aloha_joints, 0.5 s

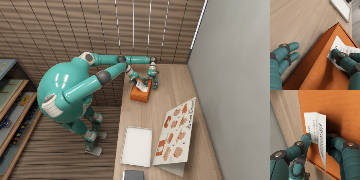R joints 138 -5 -107 62 -98 69 107, 525 232 99, 66 -4 -75, -74 7 -67, 16, tips 0 -17 145, 12 16 146, -12 16 147. L joints 65 52 -16 58 -74 92 -130, 599 254 63, 3 -81 -59, -76 -40 51, 65, tips 0 42 145, 12 -39 147, -12 -40 147. Torso joints 420. Base. Camera 628 -643 1030, -12 65 -75, 98 18 -1
[1.138, 0.902, -0.271, 1.018, -1.292, 1.603, -2.273, 0.51, 0.000, 0.042, 0.145, 0.012, -0.039, 0.147, -0.012, -0.040, 0.147, 2.412, -0.090, -1.860, 1.083, -1.709, 1.205, 1.867, 0.13, 0.000, -0.017, 0.145, 0.012, 0.016, 0.146, -0.012, 0.016, 0.147, 0.420, 0.000, 0.000, 0.000]

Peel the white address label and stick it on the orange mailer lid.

[1.134, 0.902, -0.272, 1.023, -1.296, 1.600, -2.274, 0.51, 0.000, 0.042, 0.145, 0.012, -0.040, 0.147, -0.012, -0.041, 0.147, 2.410, -0.095, -1.863, 1.099, -1.716, 1.204, 1.888, 0.13, 0.000, -0.017, 0.145, 0.012, 0.016, 0.147, -0.012, 0.016, 0.147, 0.419, 0.000, 0.000, 0.000]
